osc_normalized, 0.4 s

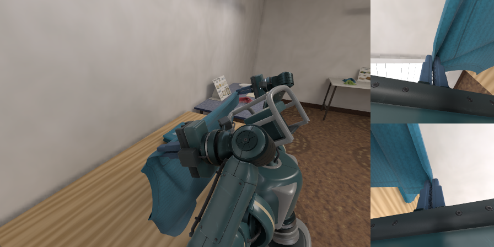R 233 -278 1284, 93 0 -37, 37 0 93, 4. L 237 350 1285, 93 -1 -37, -37 -1 -93, 4. Base. Camera 10 640 1530, 46 -78 -43, -86 -51 1

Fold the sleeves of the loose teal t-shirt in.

[0.000, 0.000, 0.000, 0.000, 0.000, 0.000, 0.97, -0.003, -0.001, 0.000, 0.000, 0.000, 0.000, 0.95, 0.000, 0.000, 0.000]
